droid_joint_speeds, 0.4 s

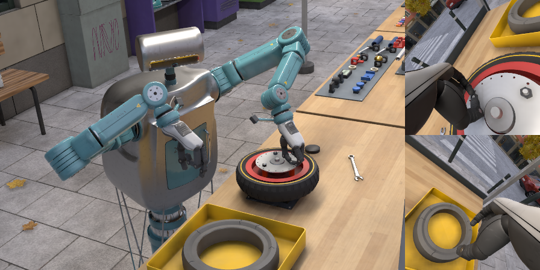R joints 121 64 -71 127 86 -97 61, 447 -259 271, 0 0 -100, 100 -1 0, 32, tips 16 15 124, 15 79 126, 6 44 74. L joints 137 41 -124 127 67 -55 80, 490 138 119, 0 0 -100, -97 24 1, 2, tips 18 -34 106, 19 -57 108, 6 -44 63. Torso joints 226. Base. Camera 1420 -1164 1020, -64 63 -44, 72 69 -8

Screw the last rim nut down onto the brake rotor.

[0.01, -0.01, 0.01, 0.00, 0.01, -0.01, 0.00, 0.67, 0.000, 0.000, 0.000, 0.000, 0.000, 0.000, 0.000, 0.000, 0.000, -0.27, 0.30, 0.22, -0.38, 1.15, 0.54, -2.59, 1.00, 0.000, 0.000, 0.000, 0.000, 0.000, 0.000, 0.000, 0.000, 0.000, -0.004, 0.000, 0.000, 0.000]
